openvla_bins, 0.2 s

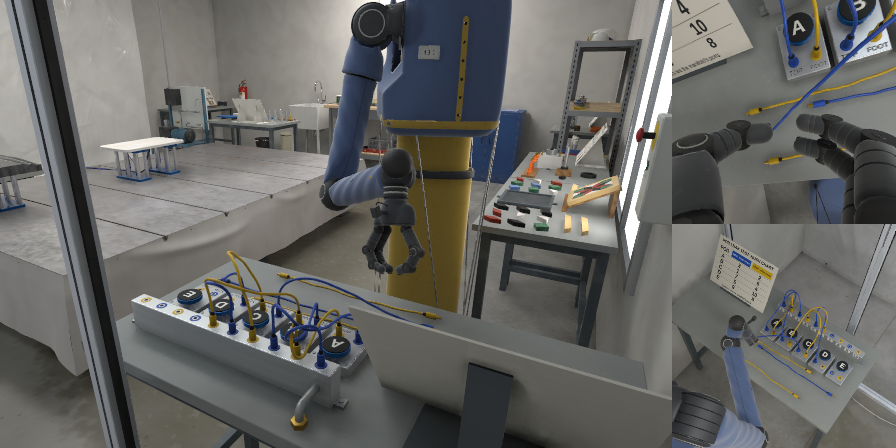R 135 117 1034, -5 100 -5, -68 1 74, 25, tips 0 -24 159, 15 23 160, -15 23 160. Base. Camera 605, 0 -94 -34

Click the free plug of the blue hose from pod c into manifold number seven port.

152 136 120 144 151 134 41 128 128 128 128 128 128 128 128 128 128 128 128
